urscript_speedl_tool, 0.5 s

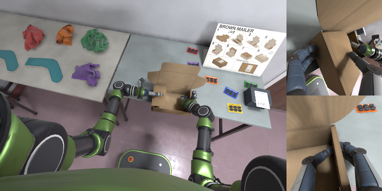R 300 836 425, 21 66 72, 97 -4 -25, 3, tips 0 -8 143, 12 12 147, -12 13 144. L 83 791 430, 84 51 20, 53 -67 -51, 81, tips 0 46 146, 12 -52 146, -12 -51 146. Base. Camera 1642, 0 89 46, 100 0 0

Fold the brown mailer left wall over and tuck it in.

speedl(in_tool([0.000, 0.000, 0.000, 0.00, 0.00, 0.00]), a=5) # right
rq_move(255) # right
set_thumb([0.000, 0.000, 0.000]) # right
set_index([0.000, 0.000, 0.000]) # right
set_middle([0.000, 0.000, 0.000]) # right
speedl(in_tool([-0.001, -0.021, 0.021, 0.39, 0.03, 0.02]), a=5) # left
rq_move(127) # left
set_thumb([0.000, -0.013, -0.002]) # left
set_index([0.000, 0.013, -0.001]) # left
set_middle([0.000, 0.012, 0.000]) # left
set_base([0.000, 0.000, 0.000])
